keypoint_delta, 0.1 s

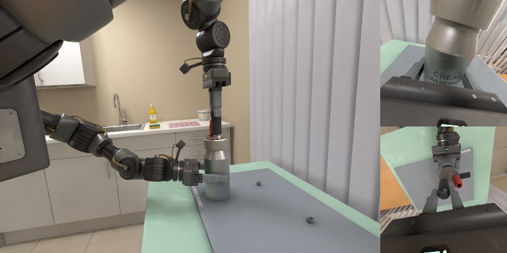R 74 50 559, 0 100 0, -16 0 99, 29. L 82 249 578, 99 12 2, 2 0 -100, 79. Base. Camera 339, -1 16 99, 100 6 0

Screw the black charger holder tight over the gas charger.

R501505501496500526505500469 L500500500500500510500500490 B500500500
